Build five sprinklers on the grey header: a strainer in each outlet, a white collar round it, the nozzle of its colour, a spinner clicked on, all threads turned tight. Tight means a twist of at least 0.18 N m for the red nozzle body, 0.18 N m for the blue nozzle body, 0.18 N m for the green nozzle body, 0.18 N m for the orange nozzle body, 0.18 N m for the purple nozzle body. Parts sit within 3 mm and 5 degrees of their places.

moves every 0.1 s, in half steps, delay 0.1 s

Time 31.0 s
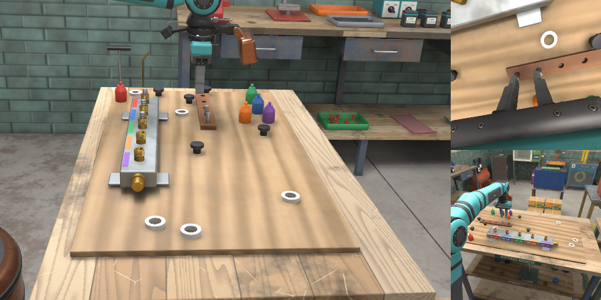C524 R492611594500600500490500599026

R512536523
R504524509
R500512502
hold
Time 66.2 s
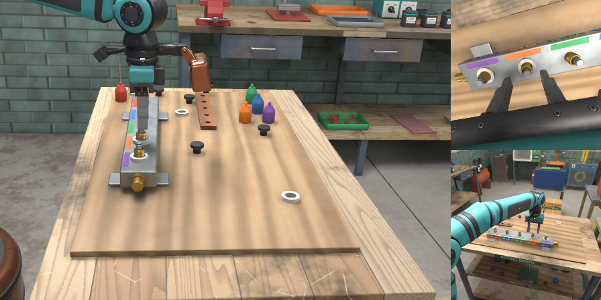C524 R463605525500600500490500599048

R598440455
R611468449
R616490446
R616508446
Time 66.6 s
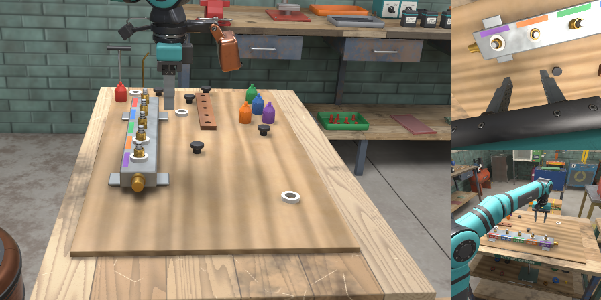C524 R479594518500600500490500599048

R616522446
R613532447
R613540447
R609546449
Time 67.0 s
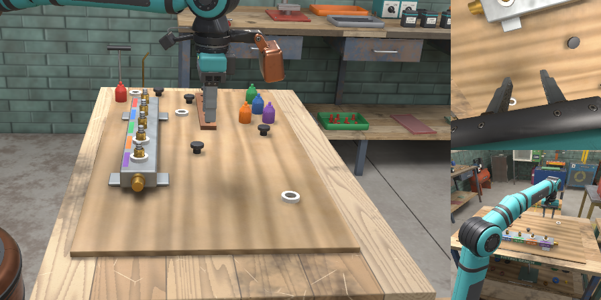C524 R502598507500600500490500599048

R607550450
R604556452
R602562453
R593564456
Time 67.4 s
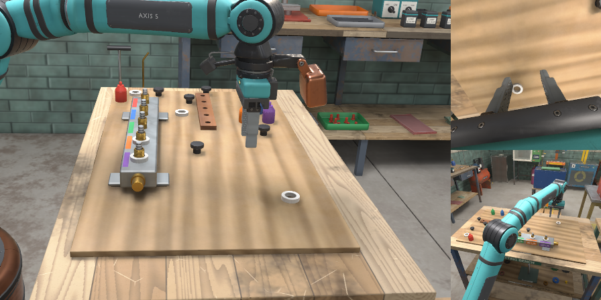C524 R519606499500600500490500599048

R582564462
R562558471
R542552481
R524538490
